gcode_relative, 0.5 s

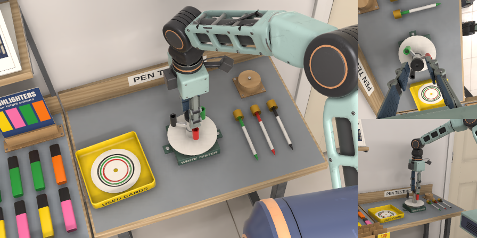R 542 170 135, 0 0 -100, -99 -11 0, 42. Base. Camera -150 302 1159, 55 -8 -83, -23 -97 -6

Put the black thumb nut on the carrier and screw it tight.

G91 G1 X0.2 Y0.2 Z0.0 A-0.3 B-0.2 C59.9 S41.7
